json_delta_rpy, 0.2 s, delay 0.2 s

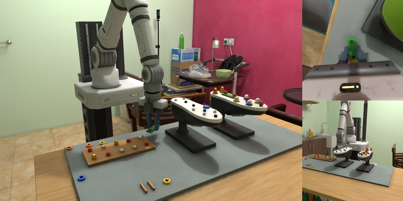R 486 37 56, -1 0 -100, 89 46 -1, 23. Base. Camera 1236 -422 445, -82 49 -30, 52 85 -2

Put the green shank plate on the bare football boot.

{"arm": {"position": {"x": 11.4, "y": 11.6, "z": 45.2}, "rotation": {"roll": 0.2, "pitch": -0.2, "yaw": 10.2}, "grip": 0.00}}
